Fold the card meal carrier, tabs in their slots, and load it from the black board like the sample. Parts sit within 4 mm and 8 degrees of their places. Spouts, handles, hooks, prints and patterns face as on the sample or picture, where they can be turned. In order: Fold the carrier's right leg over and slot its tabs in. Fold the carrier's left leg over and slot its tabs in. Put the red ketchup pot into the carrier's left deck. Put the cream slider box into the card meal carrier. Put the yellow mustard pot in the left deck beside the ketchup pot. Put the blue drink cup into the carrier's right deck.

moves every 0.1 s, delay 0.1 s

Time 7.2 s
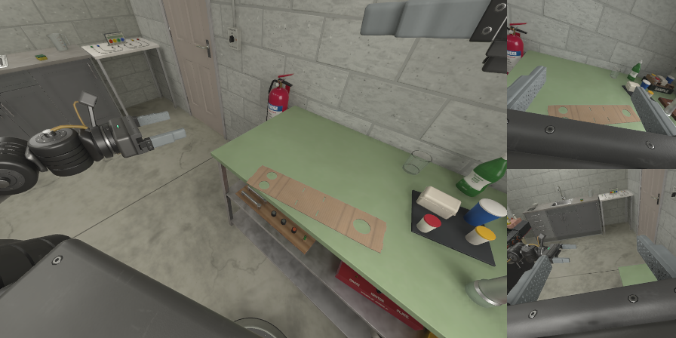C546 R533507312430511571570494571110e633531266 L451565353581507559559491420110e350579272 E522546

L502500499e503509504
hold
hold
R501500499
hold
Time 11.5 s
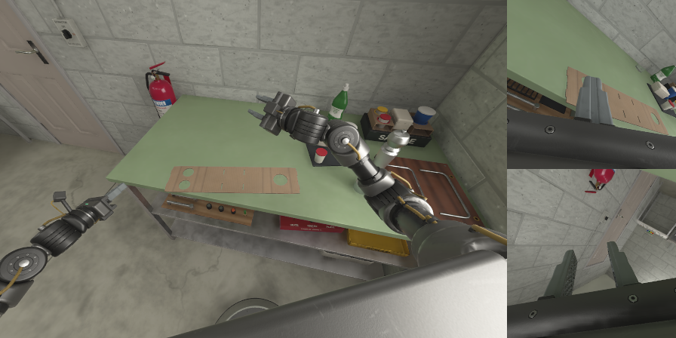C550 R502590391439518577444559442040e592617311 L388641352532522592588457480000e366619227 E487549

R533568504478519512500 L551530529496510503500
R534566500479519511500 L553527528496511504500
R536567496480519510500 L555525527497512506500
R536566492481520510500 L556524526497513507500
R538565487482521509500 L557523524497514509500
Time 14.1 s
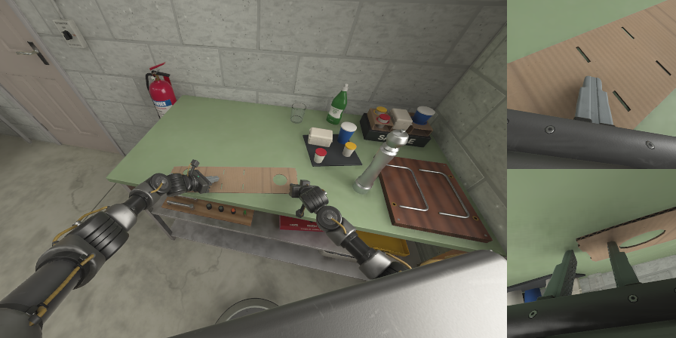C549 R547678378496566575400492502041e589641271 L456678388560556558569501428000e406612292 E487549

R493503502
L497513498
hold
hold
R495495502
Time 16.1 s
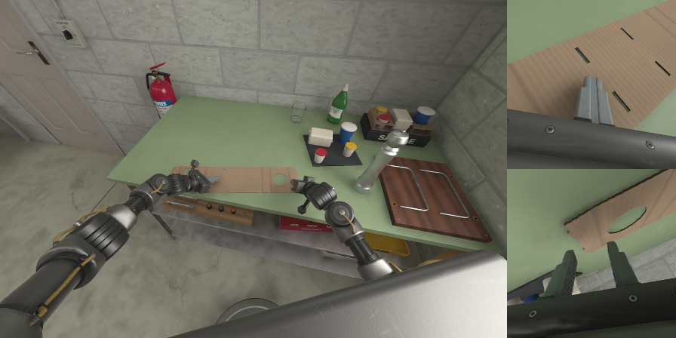C549 R548673377482564575404471502040e587643265 L456677388560555558569501428000e406612291 E487549

R499510501500500509500
R493504502500500505500
R489492501502501505500
R489480500505502506500
R489471498507503508500
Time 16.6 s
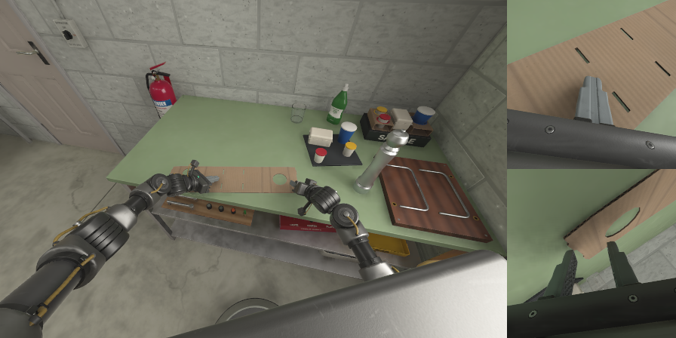C549 R545671376475558577409458502040e585644262 L456677388560555558569501428000e406612291 E487549

R488467499508504508500
R483467499510505504500
R476467499513507499500
R470469498516508494500
R467472497517508491500
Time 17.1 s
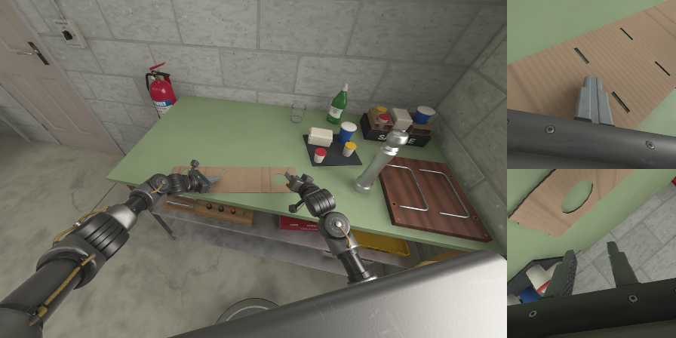C549 R535654375481540590411455501040e570647254 L456677388560555558569501428000e406612291 E487549

R465477496519508485500
R464482496520508480500
R466487497520506476500
R469490498518504474500
R475494499515503476500
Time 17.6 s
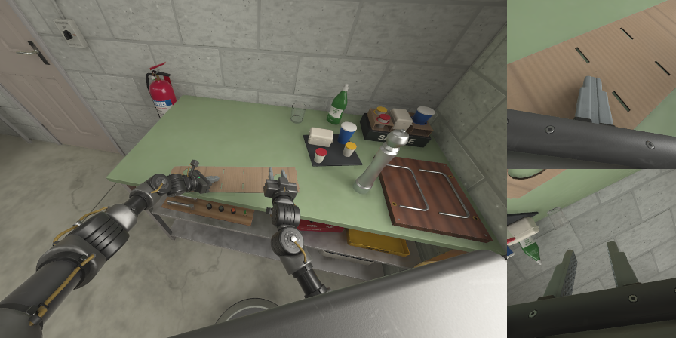C549 R519644372499510599401488501040e547647248 L456677388560555558569501428000e407612292 E487549

R482497499511502482500
R490500500506501490500
hold
hold
hold
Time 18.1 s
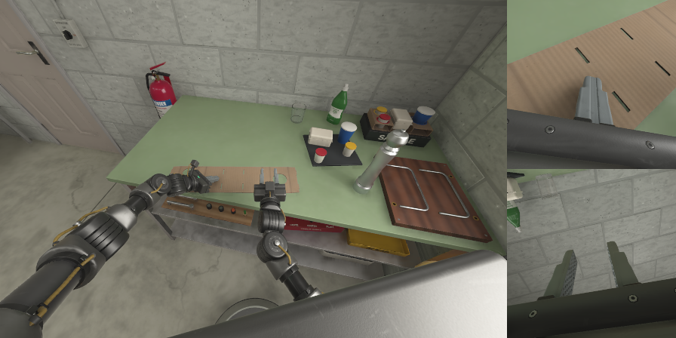C549 R514643371502500600400505502040e544646248 L456677388560555558569501428000e406612291 E487549

hold
R500501503
R500502504
R499503505
hold
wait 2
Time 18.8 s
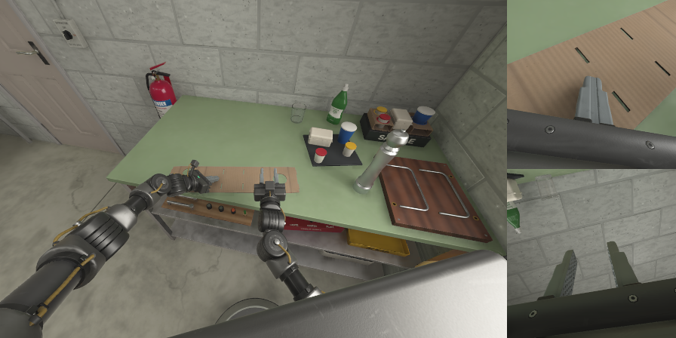C549 R514643372502500600400505502040e544646249 L456677388560555558569501428000e406612291 E487549

R500501502499500500460
hold
hold
hold
hold
hold
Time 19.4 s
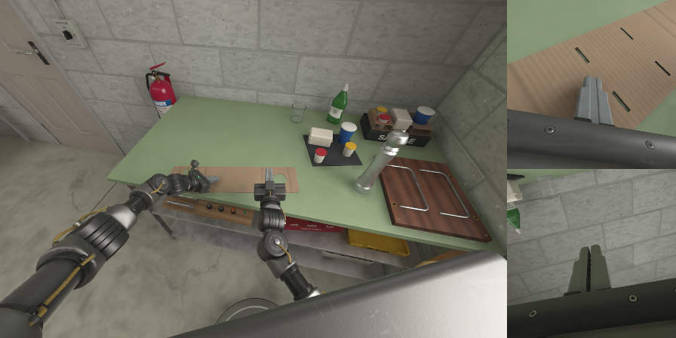C549 R514643372502500600400505502000e544646249 L456677388560555558569501428000e406612291 E487549

hold
hold
R493500506499495503540
R485499510496488506500
R478502514490480510500
R476508515483475513500
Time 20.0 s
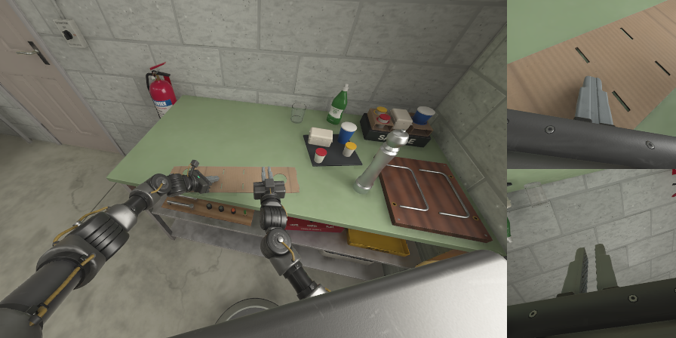C549 R509643375487506599401497487026e549647253 L456677388560555558569501428000e407612292 E487549

R489521511477478510500
R506533506473484505500
R525539502474492500500
R537537501477499496500
R544534500481505494500
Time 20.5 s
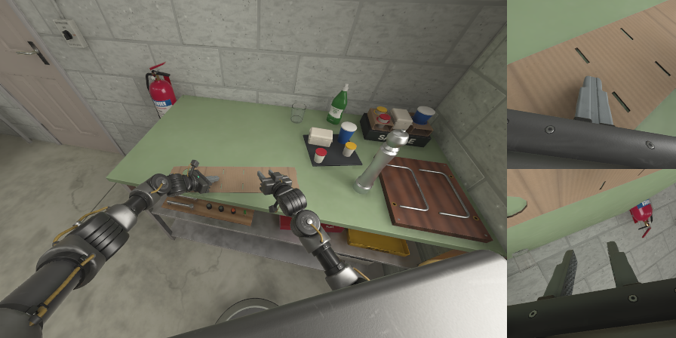C549 R514657377465542583407479472040e569646263 L456677388560555558569501428000e406612291 E487549

R546529501485508493500
R547525501488509493500
R550522502490510493500
R550518502491511493500
R547514502493511493500
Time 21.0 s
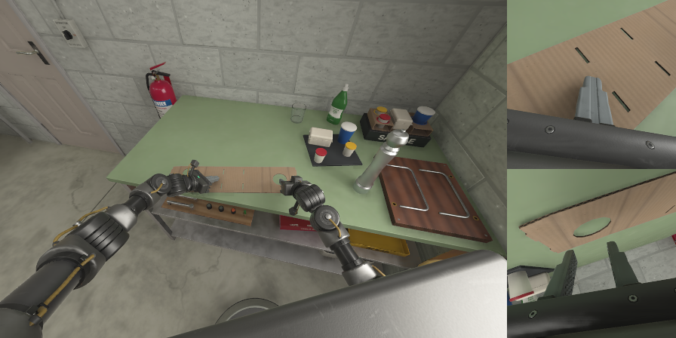C549 R539669376484562577401486491040e577645264 L456677388560555558569501428000e406612291 E487549

R537510502495509495500
R523507502497506497500
R511503502498504498500
hold
hold
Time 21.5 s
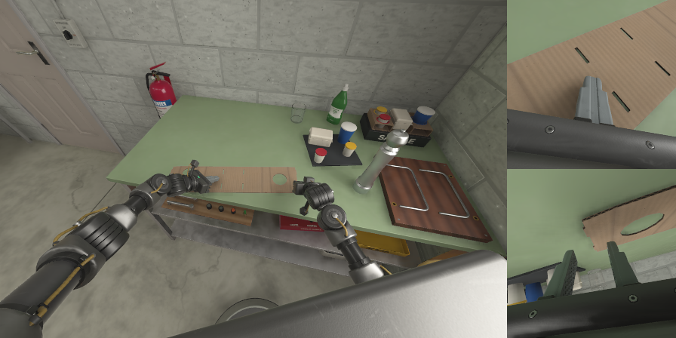C549 R551672376496567574400491502040e580645264 L456677388560555558569501428000e406612291 E487549

R499502502
R499503502
R497507503500499501500
R495511504
R493515506500500502500
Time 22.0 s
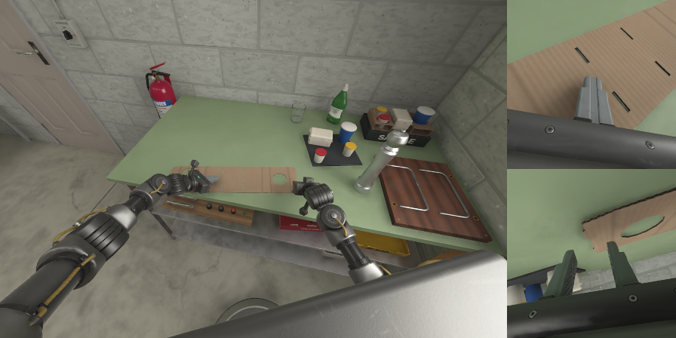C549 R550674377494567574400490501040e579645264 L456677388560555558569501428000e406612291 E487549

R492516506500500502500
R491512505
R491506503
R490504503500499501500
R490504503
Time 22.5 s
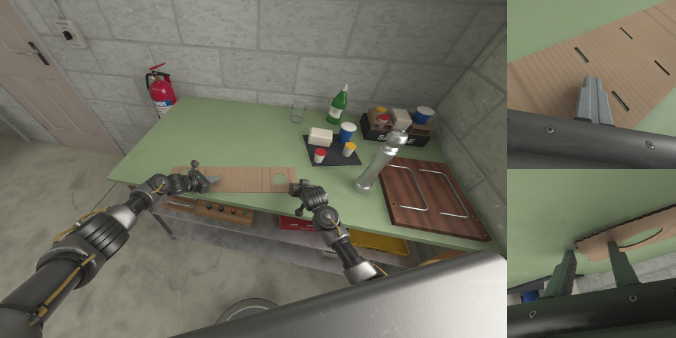C549 R547677378494566575401489502041e576645265 L456677388560555558569501428000e406612292 E487549

hold
hold
hold
hold
R496503503
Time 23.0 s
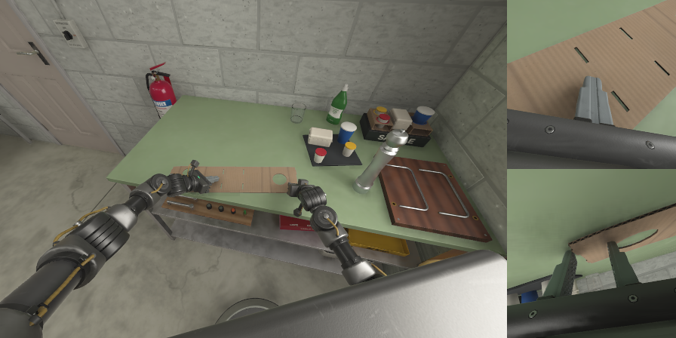C549 R546677378494566575401488502041e576645265 L456677388560555558569501428000e406612292 E487549

R496500503
R495495503
R495489502
R494482501
R492478502
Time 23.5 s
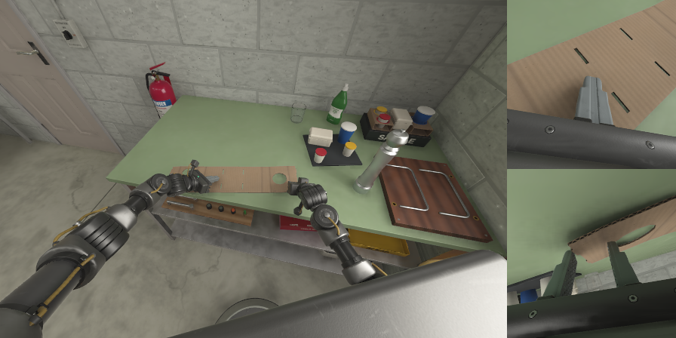C549 R545673378493566575401488501041e576645265 L456677388560555558569501428000e406612291 E487549

R490474502
R487473502
R485473502
R483474503
R484479503
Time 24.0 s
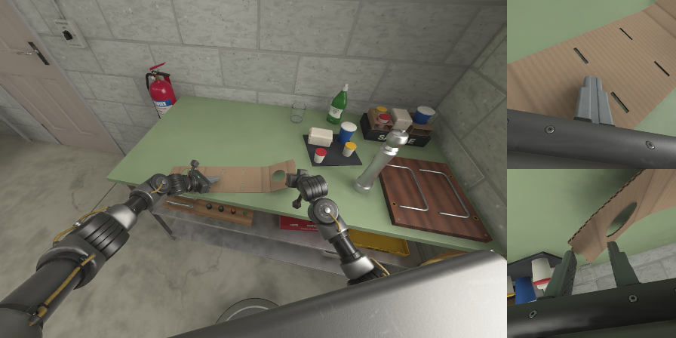C549 R541659378493566575401488501041e575644270 L456677388560555558569501428000e406612292 E487549

R487485503
R492494502
R495499502
hold
hold
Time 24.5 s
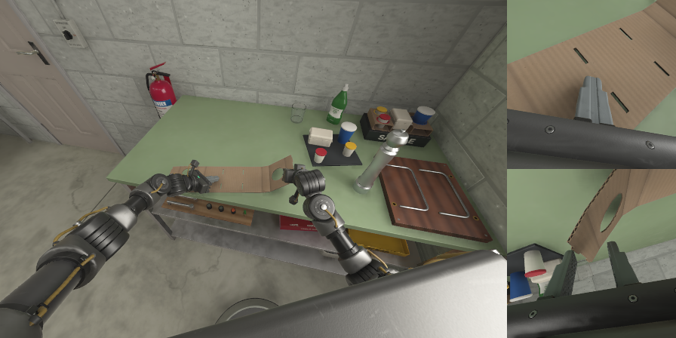C549 R538655378493566575401488501041e576644273 L456677388560555558569501428000e406612292 E487549

R503508502
R508516502499500501500
R512525502499500503500e492505481
R513531501500500505500e493505480
R513533501500500506500e495504481
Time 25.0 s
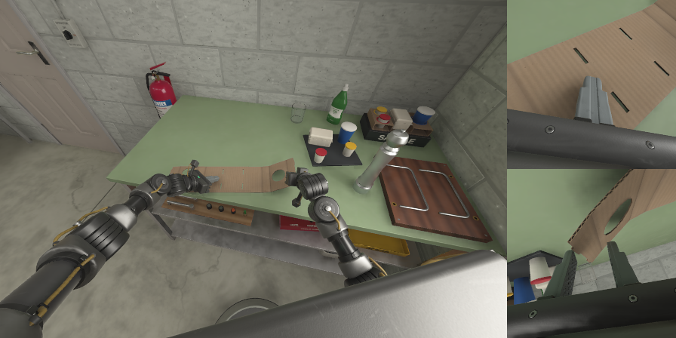C549 R543663378491566575401484501040e573645267 L456677388560555558569501428000e406612292 E487549

R511531501500500508500e497503486
R511524502500500511500
R510520501500500513500
R508514501500500512500
R504511501499500509500
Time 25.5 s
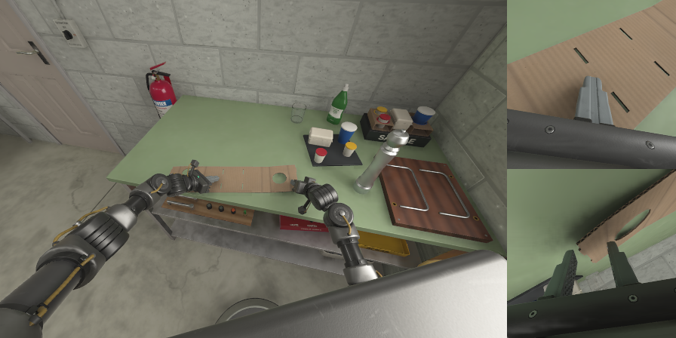C549 R548675378479563575406466501040e573646262 L456677388560555558569501428000e406612291 E487549

R502506502
hold
R500503502500500500500
hold
hold
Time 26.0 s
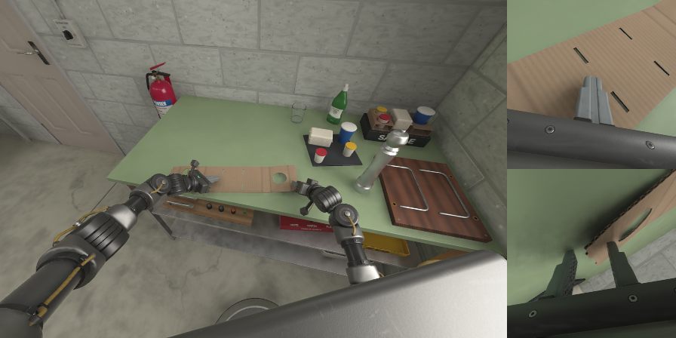C549 R549676378476561575407462501040e573646262 L456677388560555558569501428000e407612292 E487549

hold
Re508498502
R500503503e517497504
Re521496504
R498503503
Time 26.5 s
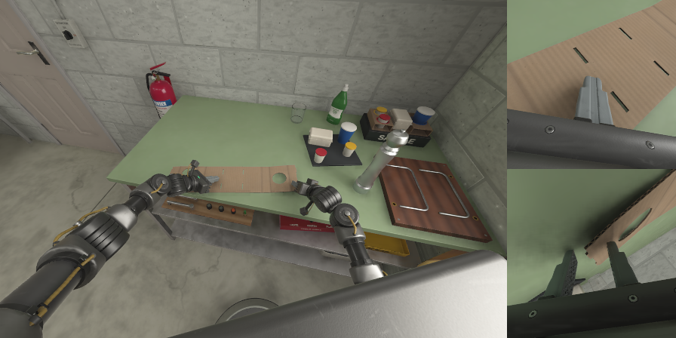C549 R549676378476562575407462501040e579645263 L456677388560555558569501428000e407612292 E487549

R495503503
R491501503500499500500
R487497503501499502500
R487487503503501504500
R489476500505503507500
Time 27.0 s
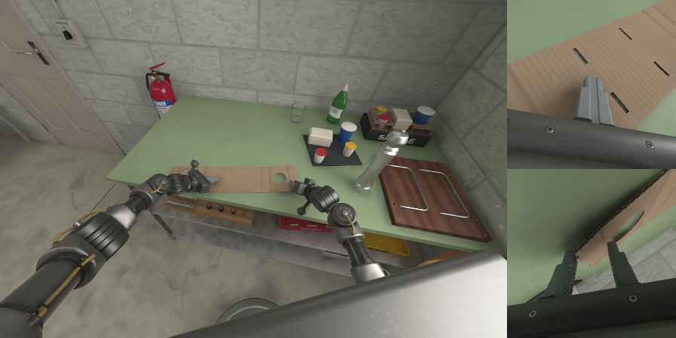C549 R545673378475560576408460501041e577645262 L456677388560555558569501428000e406612291 E487549

R488469498507504508500
R485468498509504507500
R479468498511504503500
R473469498513506499500
R469471497516507494500
